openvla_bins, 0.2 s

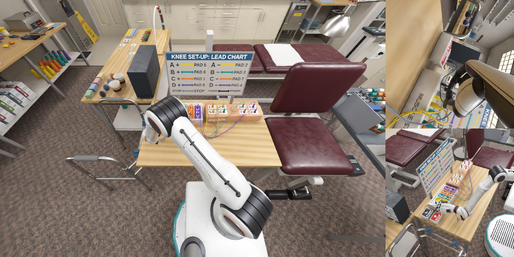R -183 -127 1020, 62 -43 66, -76 -53 37, 0, tips 25 54 155, 27 79 157, 9 65 89, -14 61 78, -31 60 71. Base. Head 0 54. Camera 858, 0 -58 -81

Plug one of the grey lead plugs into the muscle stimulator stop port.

127 132 129 128 128 128 0 128 128 128 128 128 128 128 128 128 128 128 128 128 128 128 128 128 128 128 128
